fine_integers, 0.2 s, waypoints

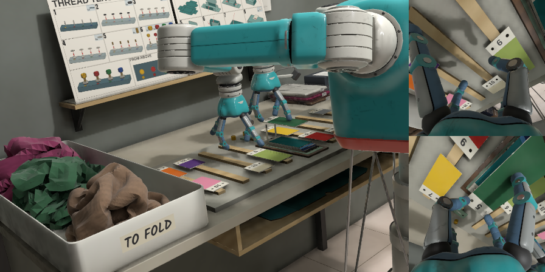R 440 -69 100, 0 -1 -100, 20 98 -1, 41, tips 0 -25 123, 76 0 121, 0 29 124, -81 0 120. L 442 95 71, 0 -1 -100, -21 -98 1, 57, tips 0 36 123, 97 0 108, 0 -35 123, -93 0 112. Base. Camera -318 1101 456, 63 -73 -27, -77 -62 -13
44028,-6916,9985,3135,31253,-196,4135,0,-2525,12287,7595,0,12131,0,2950,12353,-8067,0,12019,44204,9463,7081,31137,-3331,42,5744,0,3563,12313,9657,0,10827,0,-3522,12305,-9251,0,11178,0,0,0

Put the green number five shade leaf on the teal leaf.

44006,-6710,9385,3028,31284,-34,2752,0,-1068,11694,7561,0,12146,0,747,11494,-8529,0,11701,44256,9929,6879,31171,-3131,99,5848,0,3603,12315,9660,0,10838,0,-3594,12328,-9582,0,10852,7,-2,-1
